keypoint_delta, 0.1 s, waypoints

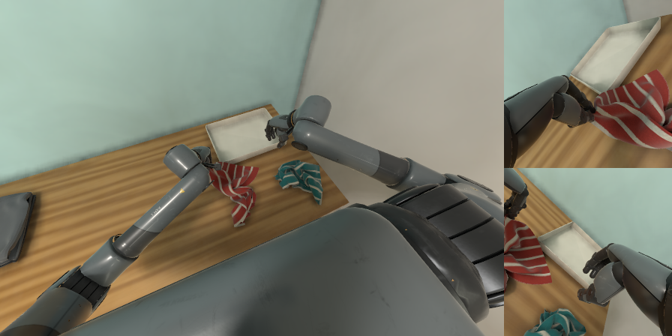R 89 487 426, 0 100 -1, -54 0 84, 32, tips 17 22 123, 26 71 125, 6 71 125, -15 71 121. L -173 562 356, 0 100 -1, 4 -1 -100, 0, tips 14 -40 124, 24 -51 125, 6 -51 125, -13 -47 121. Base. Head -22 58. Camera 1487, 0 85 53, 100 0 0

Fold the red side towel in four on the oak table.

R497506499500499494498499507t500495500i500505500m500505500r500505500 L501500500t510457476i498526486m500513493r500500500 B500500500 E501500
